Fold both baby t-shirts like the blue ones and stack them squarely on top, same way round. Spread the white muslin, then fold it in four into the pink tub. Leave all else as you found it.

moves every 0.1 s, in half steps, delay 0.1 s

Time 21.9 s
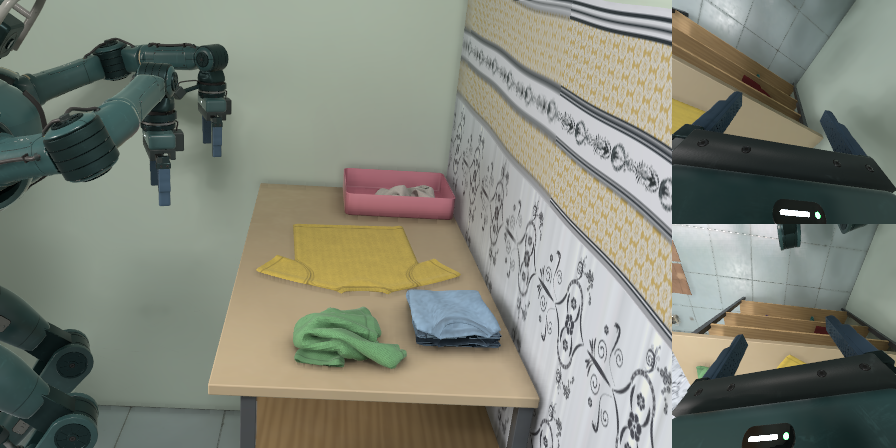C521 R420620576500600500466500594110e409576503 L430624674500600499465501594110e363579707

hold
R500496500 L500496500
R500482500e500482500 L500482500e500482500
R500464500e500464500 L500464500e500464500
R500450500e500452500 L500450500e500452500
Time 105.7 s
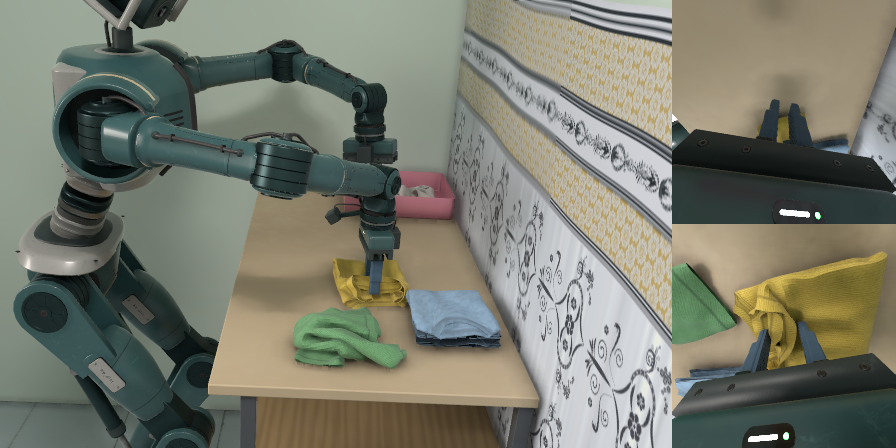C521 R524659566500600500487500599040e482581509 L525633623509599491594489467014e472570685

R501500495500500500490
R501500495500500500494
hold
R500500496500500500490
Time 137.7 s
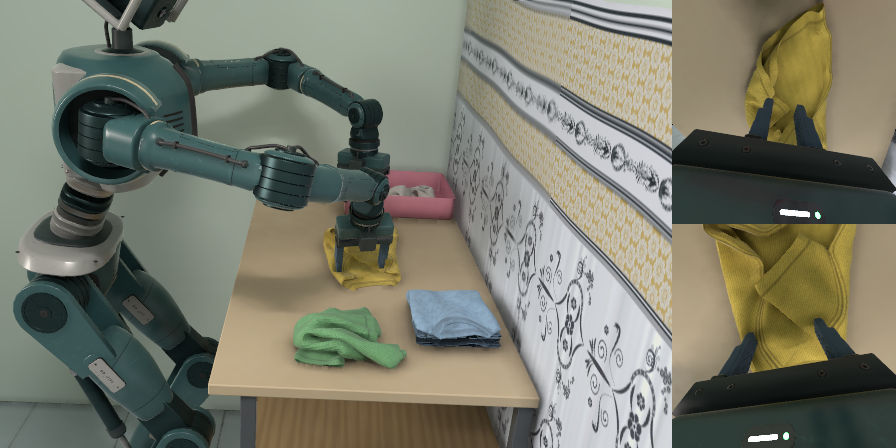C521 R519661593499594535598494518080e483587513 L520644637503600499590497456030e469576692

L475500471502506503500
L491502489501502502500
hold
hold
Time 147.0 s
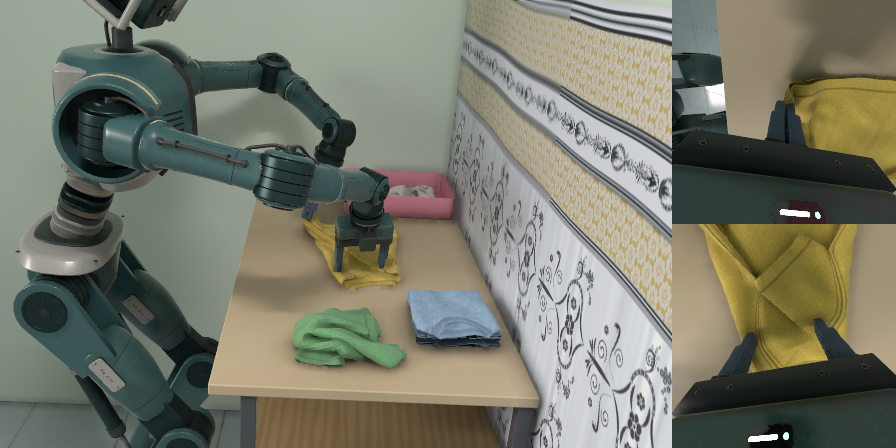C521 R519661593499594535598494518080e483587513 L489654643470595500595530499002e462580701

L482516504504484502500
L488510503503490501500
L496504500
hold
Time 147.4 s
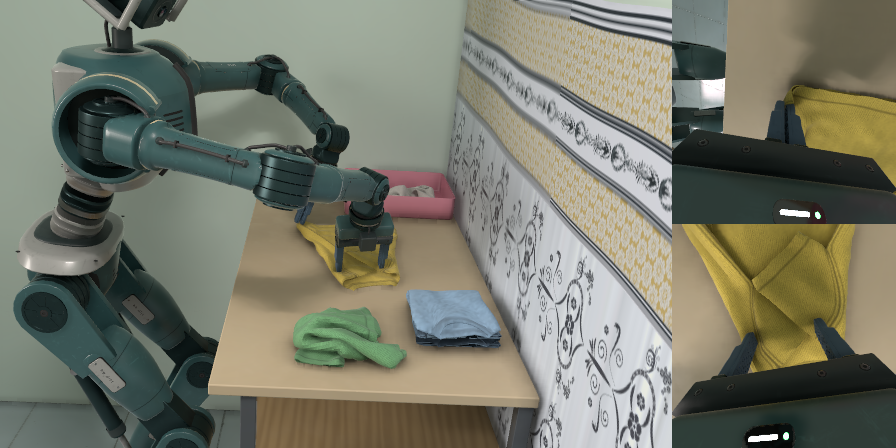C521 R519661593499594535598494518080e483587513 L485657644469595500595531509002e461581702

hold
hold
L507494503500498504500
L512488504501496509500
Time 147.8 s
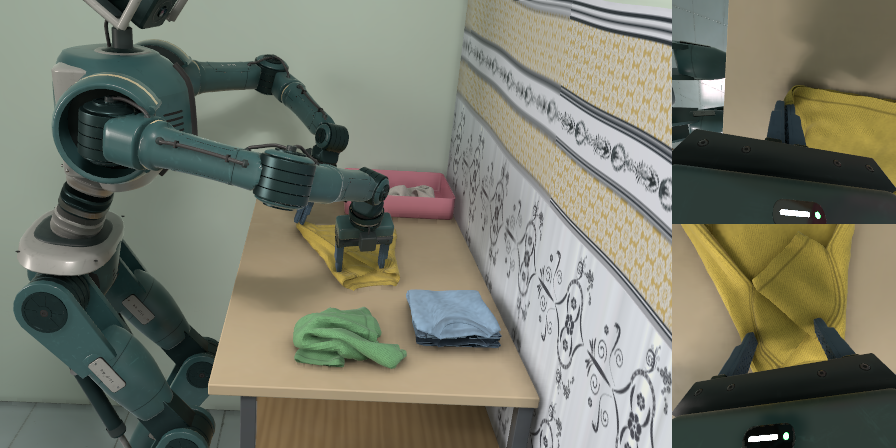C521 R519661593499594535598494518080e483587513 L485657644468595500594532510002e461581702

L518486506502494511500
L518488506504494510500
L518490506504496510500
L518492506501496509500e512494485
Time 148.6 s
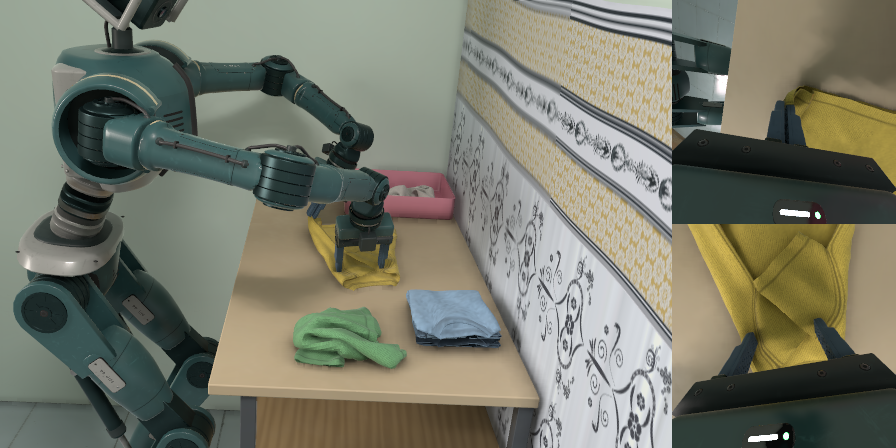C521 R519661593499594535598494518080e483587513 L493653646456590500588544517002e465581697

L524506504495498515500
L526508505495498515500
L526512505495498515500
L526512505497498514500
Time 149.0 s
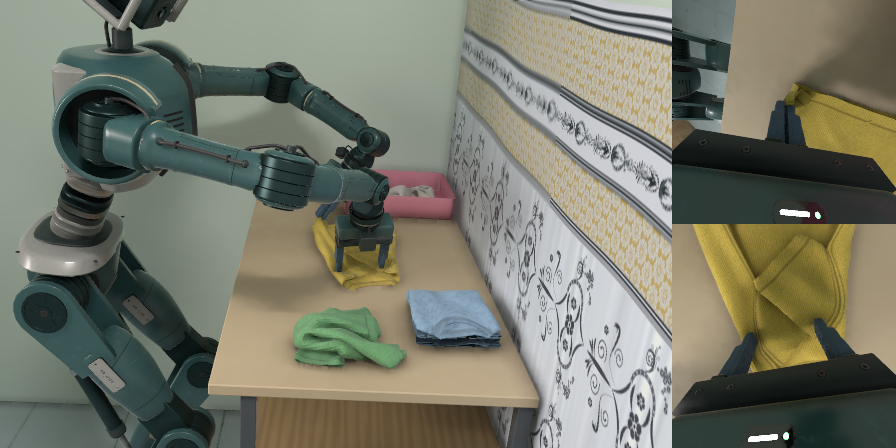C521 R519661593499594535598494518080e483587513 L498654647447585496583553516002e468584692

L527516507497498514500
L529516506497498514500
L518512503
hold
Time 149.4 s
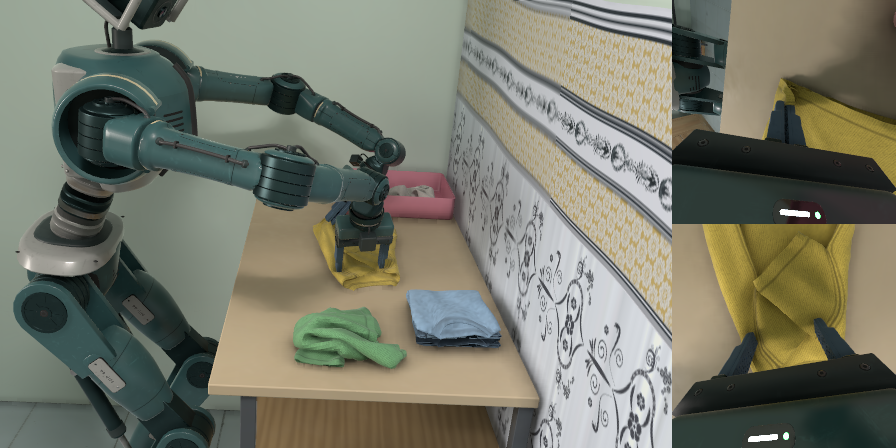C521 R519661593499594535598494518080e483587513 L503658648439579493577562516002e472589684

hold
L501502502500500500510
L503504501500500500511
L505504501
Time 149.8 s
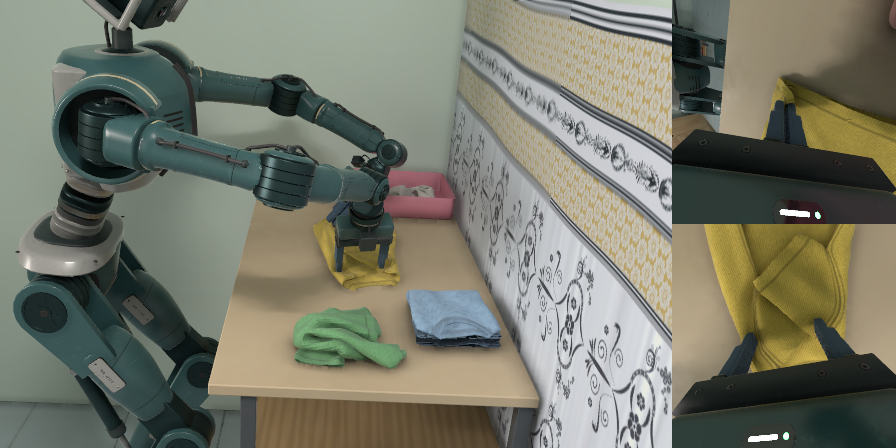C521 R519661593499594535598494518080e483587513 L503658649439579493577562516008e473589682

L507502500500500500508
L509500499
L509500499
L510496501501500495500
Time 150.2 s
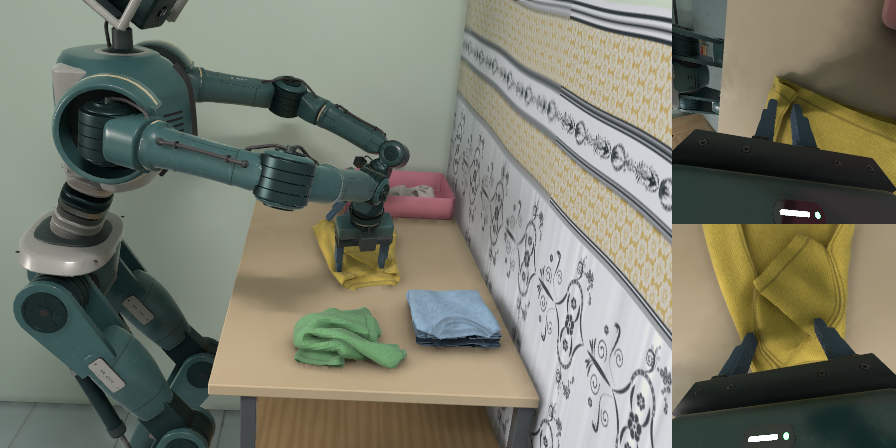C521 R519661593499594535598494518080e483587513 L505658649439579493577562516020e473590681

L512492504500500488500
L516484504500500484500
L519480505502500485500
L520478506502500485500e495472515
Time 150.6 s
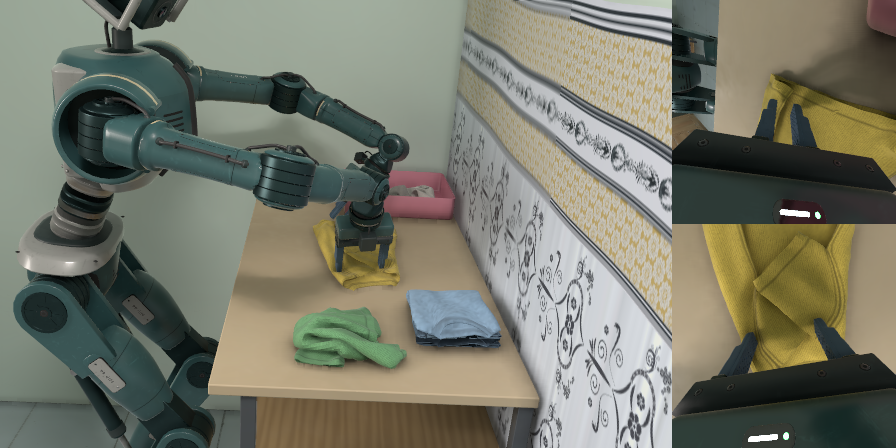C521 R519661593499594535598494518080e483587513 L508656649445584493582555516020e473588683

L520480506502500485500e497470511
L523482507502500485500e498478508
L525486506502500485500
L526492505501500483500
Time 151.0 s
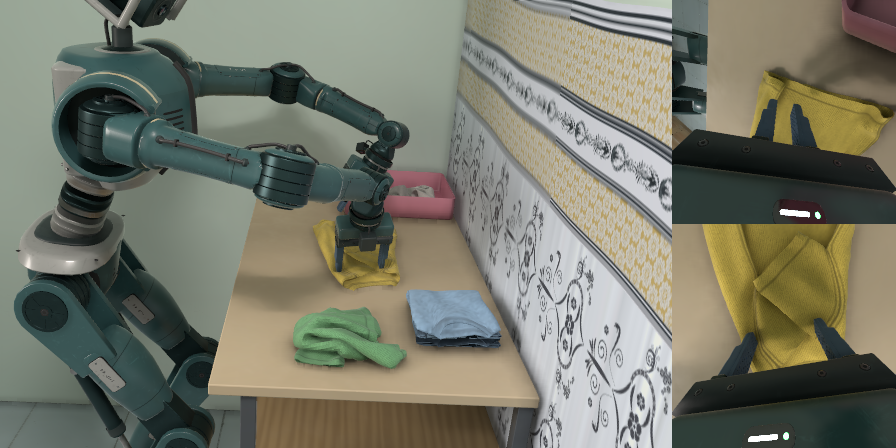C521 R519661593499594535598494518080e483587513 L513652651456590495588544517020e472582685

L526494505501502483503
L526496505501504483500
L527498507501504483500
L529498506501504483500
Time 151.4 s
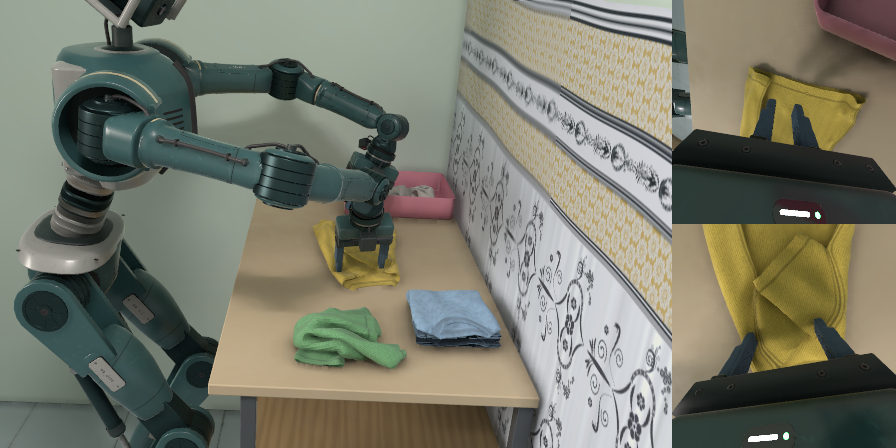C521 R519661593499594535598494518080e483587513 L518651652466594497593534516023e472581687

L532498506501504483500
L532498506501502483500
L533498508501502483500
L535500507501504483503
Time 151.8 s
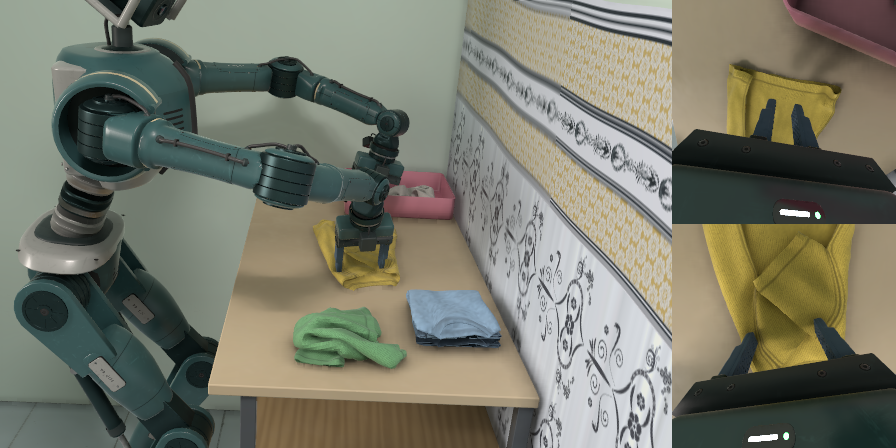C521 R519661593499594535598494518080e483587513 L524650653478598498597522514023e471580687

L536500506501504483500
L538500505501504483500e502492499
L538500505501504483500e501494497
L539500507501502483500e501496497
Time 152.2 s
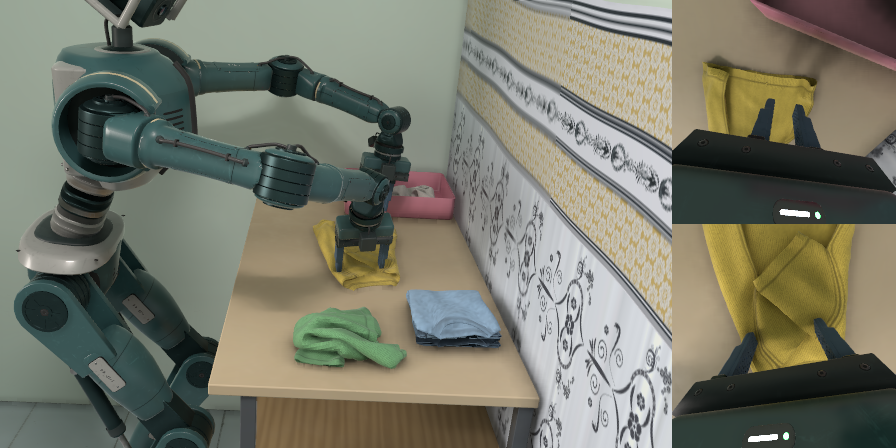C521 R519661593499594535598494518080e483587513 L532650655490600500599510511026e471579687

L537500508501502483500
L526498505
hold
hold
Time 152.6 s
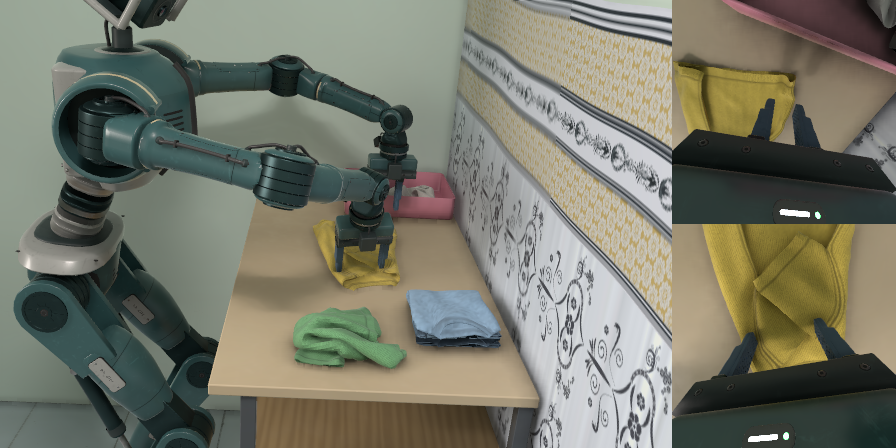C521 R519661593499594535598494518080e483587513 L538650656499600500600501510026e472578686

hold
L501508502
L502516503499498498500
L503524505
L504526507500496500500
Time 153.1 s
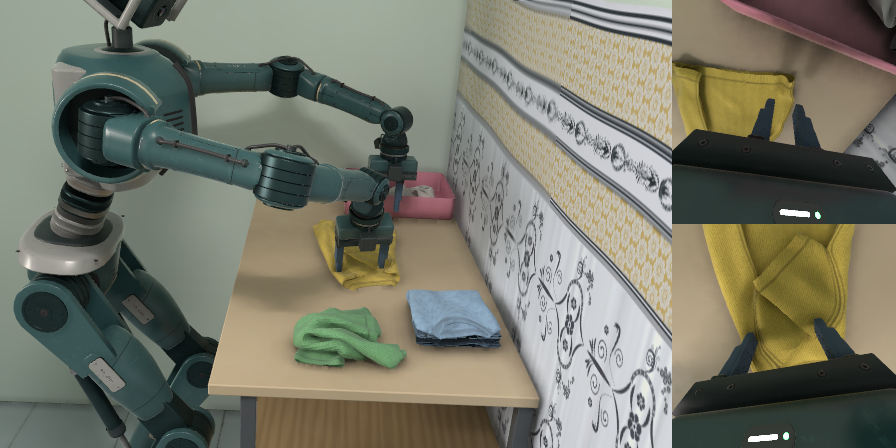C521 R519661593499594535598494518080e483587513 L538652656500600500599500511026e472580686

L506530506
L506530506500496500500
L506530506
L507528507500496500500
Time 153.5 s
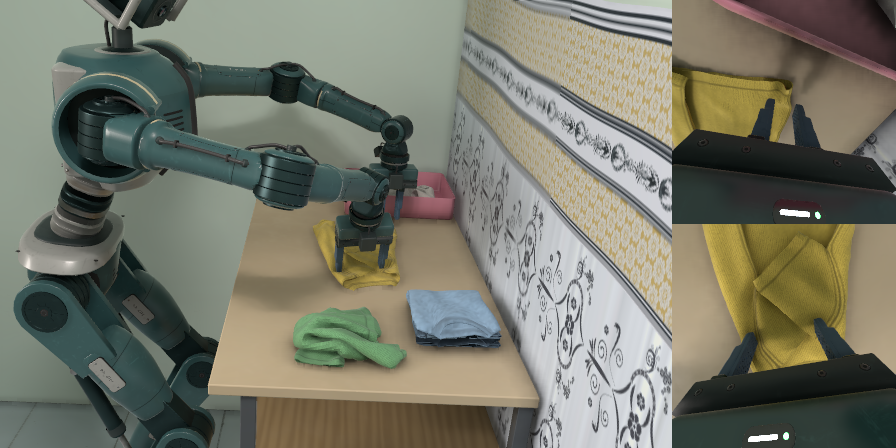C521 R519661593499594535598494518080e483587513 L539658658500600500599500513026e472584685

L506524506
L503520505500498500500
hold
L501504502
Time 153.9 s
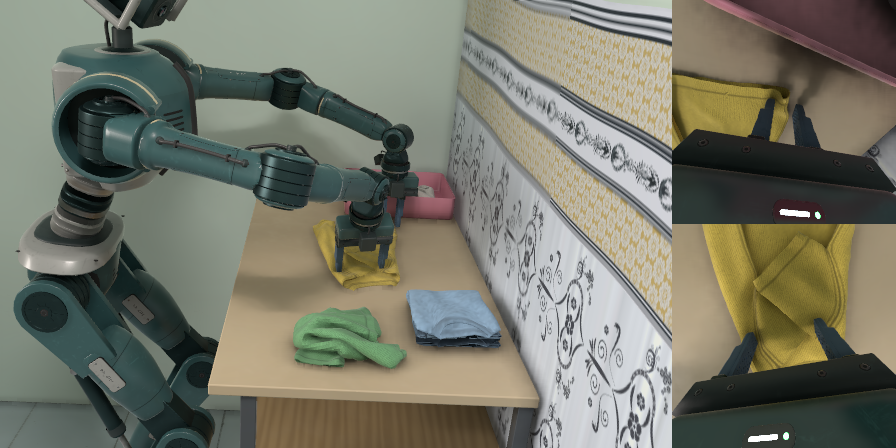C521 R519661593499594535598494518080e483587513 L540662659500600500599500515026e473586683

hold
hold
L499502498500500500496
L497500499500500500492
L497500499
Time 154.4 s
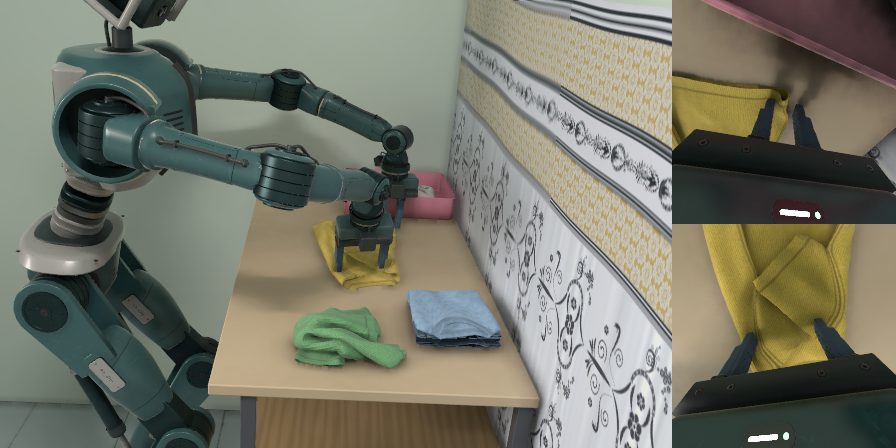C521 R519661593499594535598494518080e483587513 L540663659500600500599500515024e473586683

L498500501500500500494
L497502499
L497500499500500500497
L497500499
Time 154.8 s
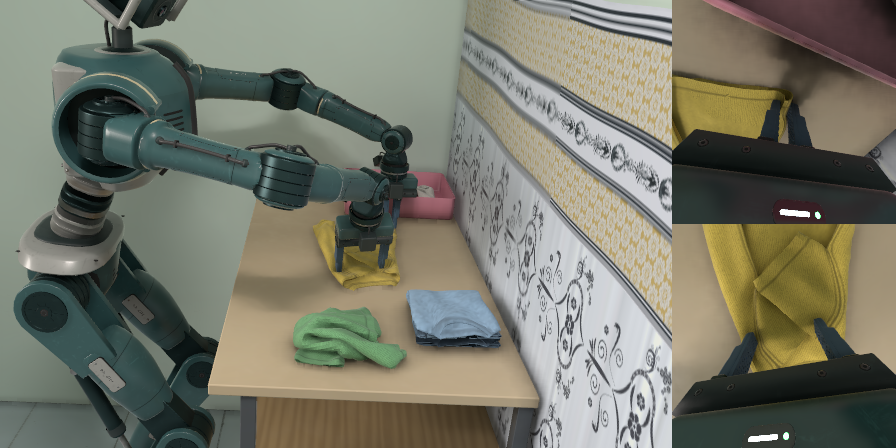C521 R519661593499594535598494518080e483587513 L540663659500600500599500515012e472586684

L498500501500500500497
L497502499
L497500499500500500495
L497500499
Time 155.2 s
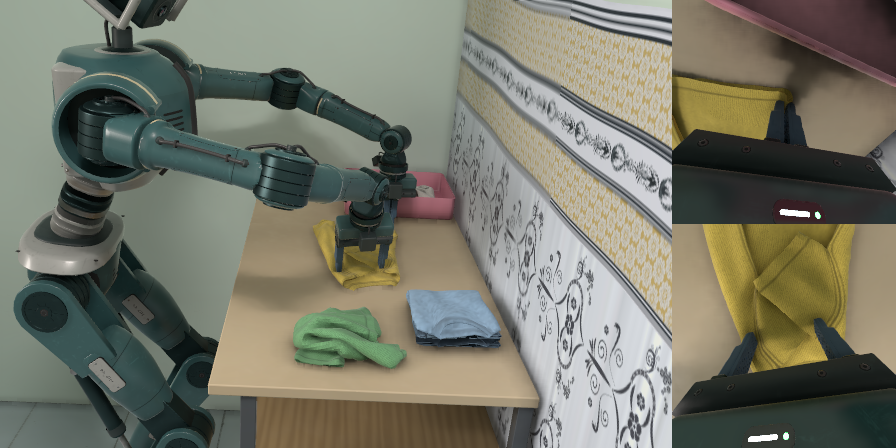C521 R519661593499594535598494518080e483587513 L539663658500600500599500515003e472586685

hold
hold
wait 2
L497494499501500497500
L496486500500500493500e493478519
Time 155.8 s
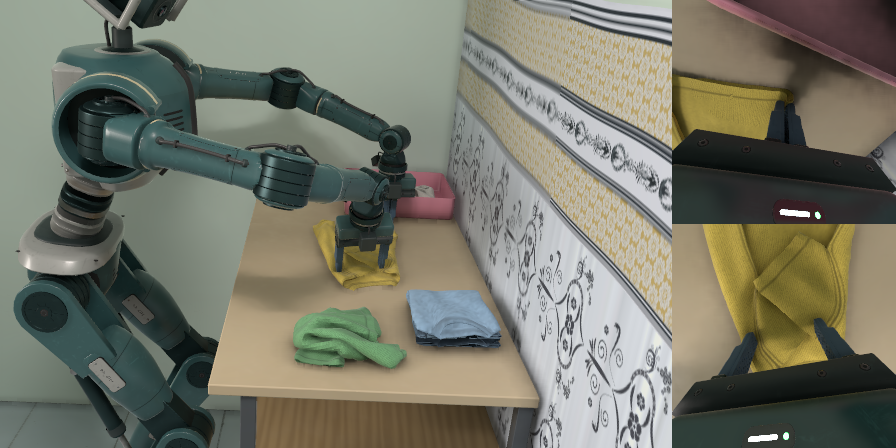C521 R519661593499594535598494518080e483587513 L539663658500600500599500515002e472586685

L494480501501500490500e488476526
L493482500501500490500
L492484498499500491500
L493486500499500491500
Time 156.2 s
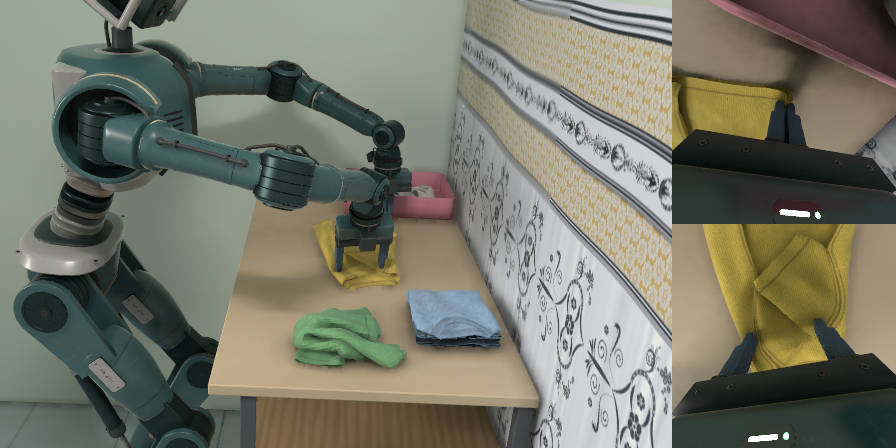C521 R519661593499594535598494518080e483587513 L537659658506600501599494515002e470582690

L490488499502498487500
L485490498503500486500
L482492497505500485500
L482492497505500485500
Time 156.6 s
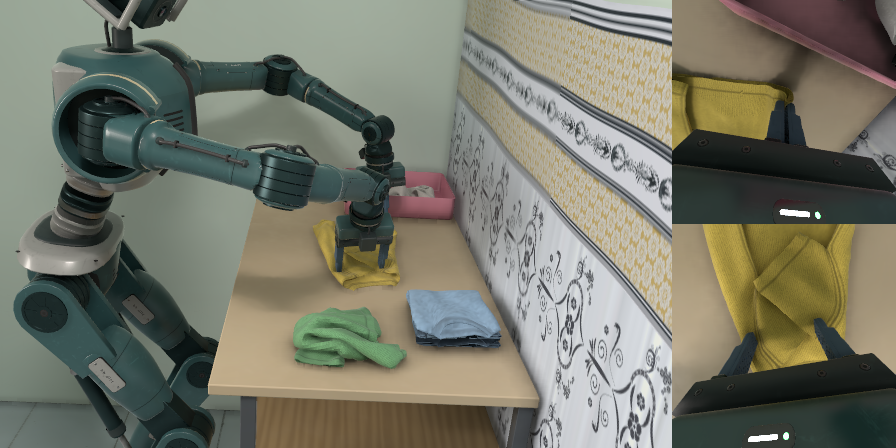C521 R519661593499594535598494518080e483587513 L535657658514599502598486515002e466579695

L479492496505500485500
L479496496503500486500
R499498498 L480500498503500486500
R497492495 L482502497503500486500e486488516
